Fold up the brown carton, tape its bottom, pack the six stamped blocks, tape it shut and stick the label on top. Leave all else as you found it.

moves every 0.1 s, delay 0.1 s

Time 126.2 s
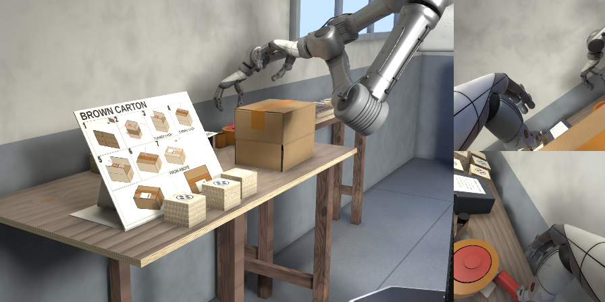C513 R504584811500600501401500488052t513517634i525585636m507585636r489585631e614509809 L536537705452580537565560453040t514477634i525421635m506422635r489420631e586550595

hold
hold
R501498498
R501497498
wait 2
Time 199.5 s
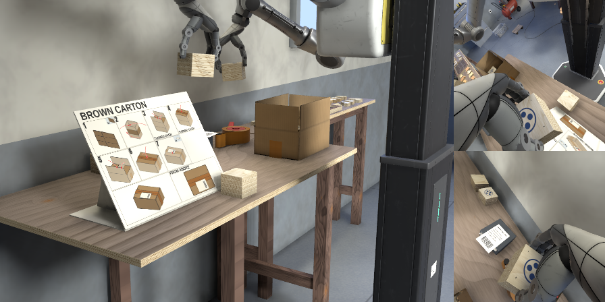C513 R512538766525597494405526519068t512510634i525594636m507595635r489594631e596524755 L484521640479596485421474444069t512491634i525407636m506407635r489408631e462445547

Rt499521498 Lt499479498 B502486417
Rt499521498 Lt499479498 B503486418
Rt499521498 Lt499479498 B503487418
Rt499521498 Lt499479498 B502487421
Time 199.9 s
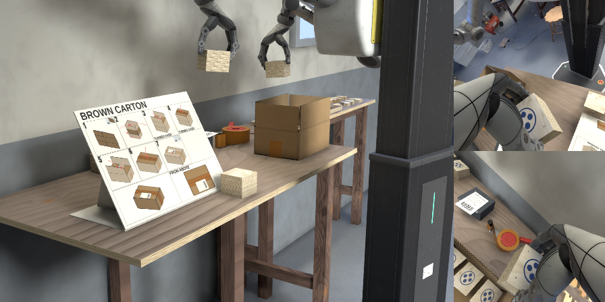C513 R554539789523597488413526542068t512510634i525594636m507595635r489594631e632524758 L496521673475596490410474465069t512491634i525407636m506407635r489408631e452445589

Rt499521498 Lt499479498 B502488426
Rt499521498 Lt499479498 B502488431
Rt499521498 Lt499479498 B502489436
Rt499521498 Lt499479498 B502490442
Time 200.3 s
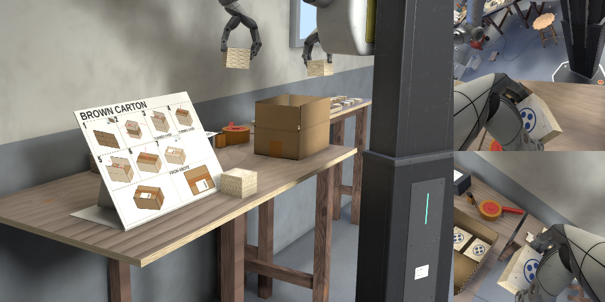C513 R594539800520597483424526560068t512510634i525594636m507595635r489594631e665524752 L513521699474596496405474486069t512491634i525407636m506407635r489408631e452445627

Rt499521498 Lt498479498 B502492450
Rt499521498 Lt498479498 B501494459
Rt499521498 Lt498479498 B501495467
Rt499521498 Lt498479498 B501496477
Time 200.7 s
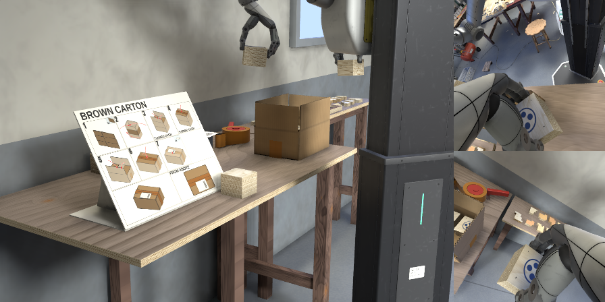C513 R621539802517597481433526570068t512510634i525594636m507595635r489594631e686524744 L527521713473596499404473499069t512491634i525407636m506407635r489408631e456445653

Rt499521498 Lt498479498 B501497486
Rt499521498 Lt498479498
Rt499521498 Lt498479498
Rt499521498i500489500 Lt498479498
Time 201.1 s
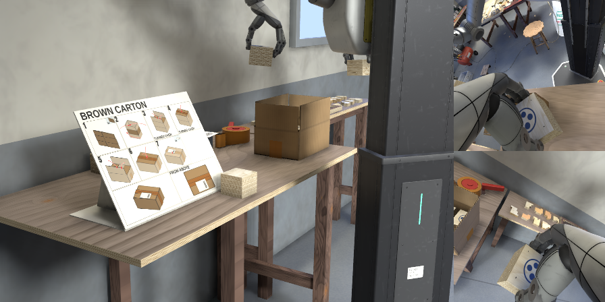C513 R628539802517597480436526572069t512510634i525594636m507595635r489594631e692524741 L530521717473596500404473503069t512491634i525407636m506407635r489408631e459445661

Rt499521498 Lt498479498
Rt499521498 Lt498479498
Rt499521498 Lt498479498
Rt499521498 Lt498479498
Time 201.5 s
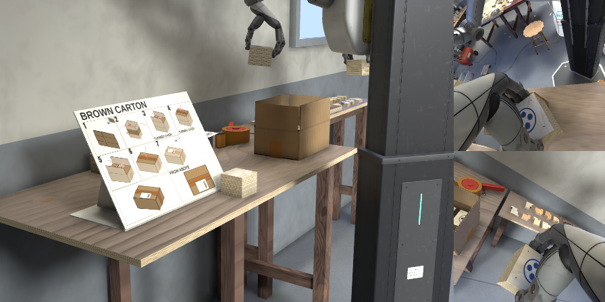C513 R628539802517597480436526572068t512510634i526594636m507595635r489594631e692524741 L530521717474596501404474502069t512492634i525407636m506407635r489408631e459445661

Rt499521498i499489500 Lt498479498
Rt499521498 Lt498479498
Rt499521498 Lt498479498
Rt499522498 Lt498479498
R499499499500497500500t499522498 L505496501500498500500t498479498
R497500498500493500500t499522498 L511493505500494500500t498479498
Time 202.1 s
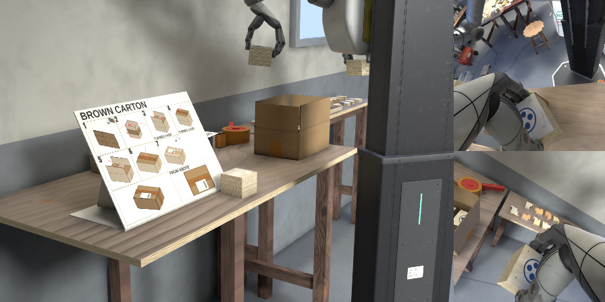C513 R628539802517597480435526572068t512510634i525594636m507595635r489594631e692524741 L530521717474596500404474502069t512492634i525407636m506407635r489408631e459445661

R495501498500488500500t499522498 L518489511500489500500t498479498
R493502497500484500500t499522498 L525486515500485500500t498479498
R492502497500482500500t499522498 L528487516501484500500t498479498
R492502497500482501500t499522498 L527492515501483500500t498479498
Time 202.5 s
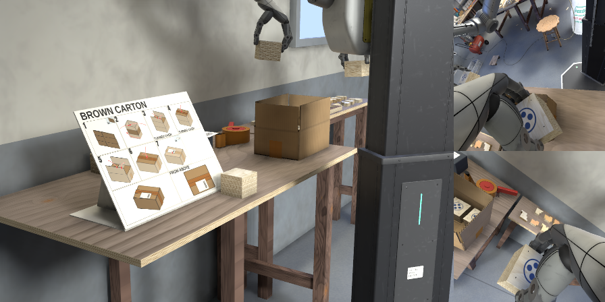C513 R625540801521596484423527558068t512510634i525594636m507595635r489594631e692523742 L538517722474596495405473485069t512492634i525407636m506407635r489408631e461444667

R492502497500481501500t499521498i499488500 L524501514501482500500t498479498
R491502496500481500500t499521498 L522509513501482500500t498479498
R491502496500481500500t499522497m499493499 L520516511500483499500t498479498e511510524
R491502496500481501500t499522497 L518522510501483499500t498479498e509516522
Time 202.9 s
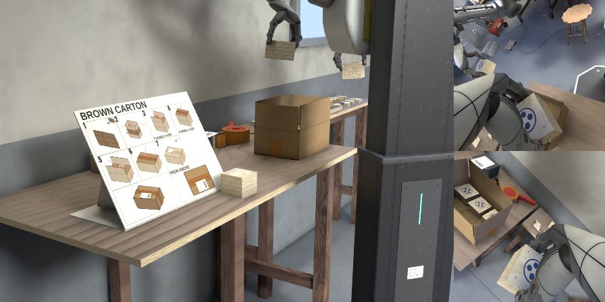C513 R621541801524596490410526534068t512510634i525594636m507595635r489594631e690521744 L548519728475596489412473461069t512491634i525407636m506407635r489408631e465445678

R491502497500481501500t499522497 L517527510501483500500t498479498
R491502497500481500500t499522497 L516531509501482500500t498479498
R491502497501481500500t499521498 L515533509501482500500t498479498
R492502496500482500500t499520498i499489500 L514534508501483500500t498479498
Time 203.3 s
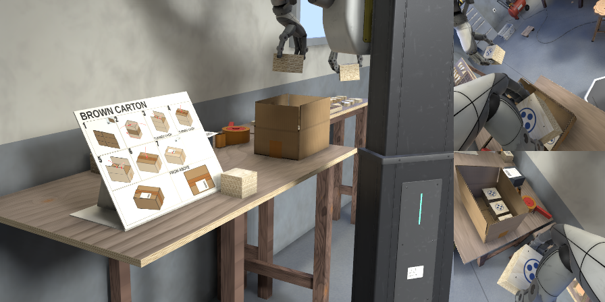C513 R618543800526597497404526507068t512510634i525594636m506595635r489594631e688519746 L556531733479596483425473440069t512491634i525407636m506407635r489408631e469453687

R492502496500482500500t499519498 L515534507501483500500t498479498
R492502496500481500500t499519498m500494499 L515534507501483500500t498479498
R491502496500481500500t499519499i500490500 L512529506501485500500t498479498
R491502496500481500500t499519499m500494500 L508521505501489500500t498479498
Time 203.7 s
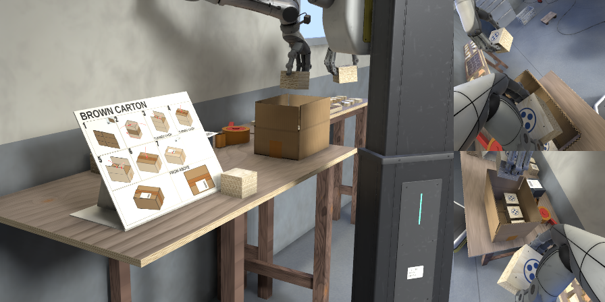C513 R614545799526597505406526480069t512510634i525594636m506595635r489594631e685517748 L562545737484596478442473423069t512491634i525407636m506407635r489408631e474469695

R492502496500481501500t499519498 L504512502501494500500t498479498
R492502496500482500500t499522497i499488499m500493499 Lt497479498
R492501497500482500500t499524497i499487499m500492499r500495500e492485510 Lt497479498
R492502497500481500500t499523497e492484510 L500499498t497479498
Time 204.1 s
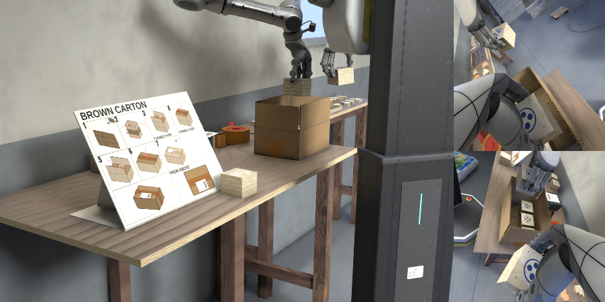C513 R610546799523597512415526454068t512510634i525594636m507594636r489594631e681515751 L564550738486596477449473418069t512491634i525407636m506407635r489408631e476476698

R492502497500481500500t499522498i499489500m500493500r500496500 Lt497479498
R491502496500481500500t499520498i499490500m500494499e488490507 Lt497479498
R492501497500481500500t499519498e491484509 Lt497479498
R493502497500482500500t499519498m500494499e490486508 Lt497479498m501507498
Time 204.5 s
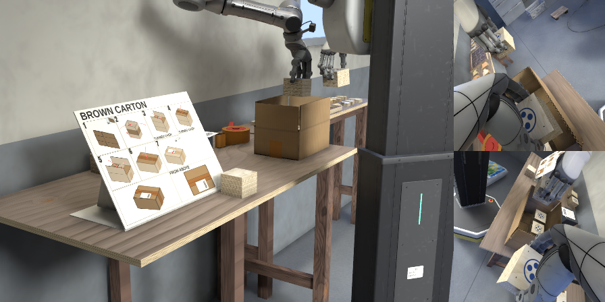C513 R607548798519597518432526432068t512510634i525594636m507594636r489594631e677509754 L564550738486596477449473419069t512492634i525407636m506407635r489408631e476476698

R494501497500485500500t499519498 Lt497479498
R495500497500488501500t499519498 Lt497479498
R497500497500493501500t498519498 Lt497479498m500507499
R499499498500497500500t498519498 Lt497479498
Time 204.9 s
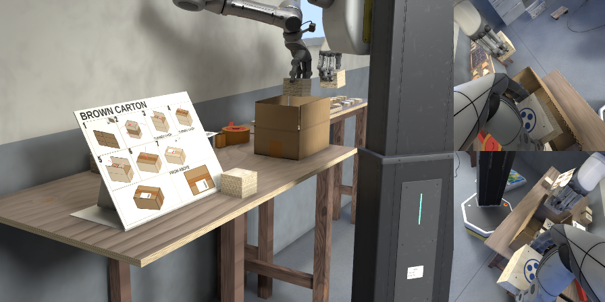C513 R604549798514597521447525419069t512510634i525594636m507594635r489594631e674505756 L564550738486596477448473419068t512492634i525407636m507407635r489408631e476476697

Rt498519498 Lt497479498
Rt498519498 Lt497479498r500504501
Rt498519498 Lt497479498
Rt498519498 Lt497479498r500504500
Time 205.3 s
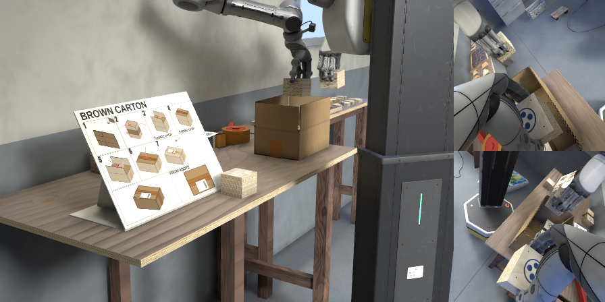C513 R604549798514597521448526418069t512510634i525594636m507594635r489594631e674505756 L564550738486596477448473419068t512491634i525407636m507407635r489408632e476476697

Rt498519498 Lt497479498
Rt498519498 Lt497479498
Rt498519498 Lt497479498
Rt498519498 Lt497479498
Rt498519498 Lt497479498
Rt498519498 Lt497479498
Rt498519498 L501501499t497479498
Rt498519498 L500509498t497479498
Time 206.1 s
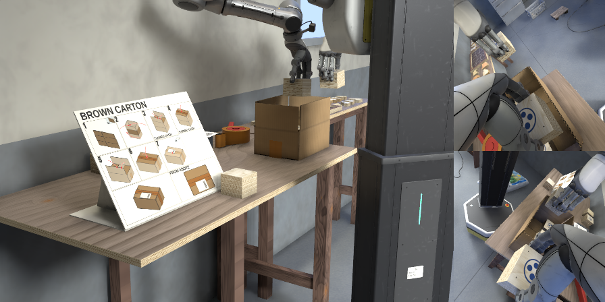C513 R604549798514597521448526418069t512510634i525594636m507594635r489594631e674505756 L564550738486596477449473419068t512491634i525407636m507407635r489408632e476476697

Rt498519498 L500520497t497479498e501515499
Rt498519498 L499533495t497479498e502523498
Rt498519498 L499542493t497479498e502531495
R500498498t498519498 L499546491t497479498e503536493
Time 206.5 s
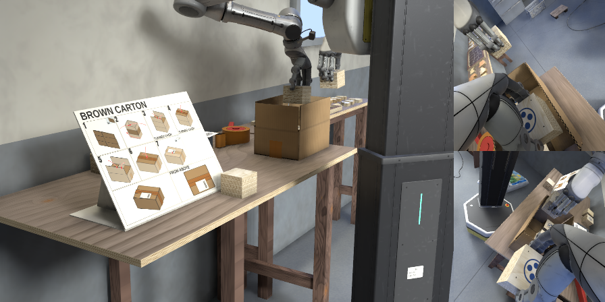C513 R604549798514597521448526418069t512510634i525594636m507594635r489594631e674505756 L564558738486596477448473419068t512491634i525407636m507407635r489408632e476482697

Rt498519498 L500547491t497479498e504536492
Rt498519498 L500547492t497479498m499507500e505536491
Rt498519498 L500547493t497479498e506534491
Rt498519498 L500545496t497479498
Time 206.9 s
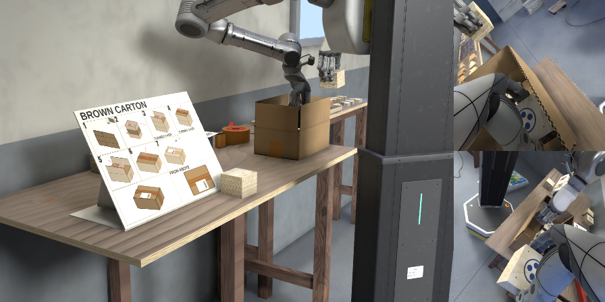C513 R604549797514597521448526418069t512510634i525594636m507594635r489594631e674505756 L563579735486596477449473419068t512491634i525407636m507407635r489408632e478497694

Rt498519498i500490500 L500541497t497479498
Rt498519498 L500532498t497479498
Rt498519498 L500523499t497479498
Rt498519498 L500513499t497479498
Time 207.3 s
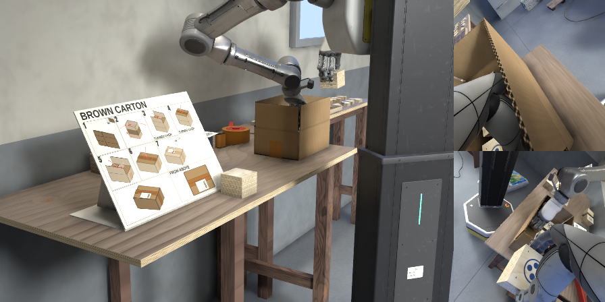C513 R604549797514597521448526418069t512510634i525594636m507594635r489594631e674505756 L563596734486596477448473419068t512491634i525407636m507407635r489408632e481509690

Rt498519498 L500506499t497479498
Rt498519498 L500503499t497479498i500510499m500506499
Rt498519498 Lt497479498
Rt498519498 Lt497479498i500508499m500505499
